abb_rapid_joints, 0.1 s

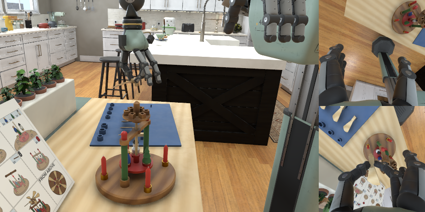R joints 113 25 -113 97 -70 21 32, 541 -103 303, -2 7 -100, -65 75 6, 5, tips 0 -12 144, 23 79 145, 0 11 146, -23 78 145. L joints 161 47 -138 121 -79 42 -122, 418 301 478, 0 0 -100, 0 -100 0, 126, tips 0 76 145, 23 -74 147, 0 -74 147, -23 -74 147. Torso joints 825. Base. Camera 683 680 493, -26 -90 -34, -96 27 3
T_ROB_R: MoveAbsJ [112.6,24.5,-113.4,97.2,-70.4,20.7,31.5], vmax, fine, tool0;
T_ROB_R: g_MoveTo 4.8;
T_ROB_R: Set_thumb [0.0,-11.8,143.6];
T_ROB_R: Set_index [23.0,78.6,144.6];
T_ROB_R: Set_middle [0.0,10.7,146.0];
T_ROB_R: Set_ring [-23.0,78.0,144.8];
T_ROB_L: MoveAbsJ [161.1,46.9,-138.1,121.1,-78.8,41.7,-121.5], vmax, fine, tool0;
T_ROB_L: g_MoveTo 126.1;
T_ROB_L: Set_thumb [0.0,75.7,144.9];
T_ROB_L: Set_index [23.0,-74.0,146.6];
T_ROB_L: Set_middle [0.0,-74.0,146.6];
T_ROB_L: Set_ring [-23.0,-74.0,146.5];
Set_torso [824.8];
Set_base [0.0,0.0,0.0];

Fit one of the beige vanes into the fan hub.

T_ROB_R: MoveAbsJ [111.9,15.5,-112.0,89.1,-70.5,23.5,27.1], vmax, fine, tool0;
T_ROB_R: g_MoveTo 0.0;
T_ROB_R: Set_thumb [0.0,15.2,128.6];
T_ROB_R: Set_index [23.0,79.1,144.6];
T_ROB_R: Set_middle [0.0,-30.3,116.3];
T_ROB_R: Set_ring [-23.0,78.0,144.7];
T_ROB_L: MoveAbsJ [161.1,47.0,-138.2,121.1,-78.8,41.8,-121.6], vmax, fine, tool0;
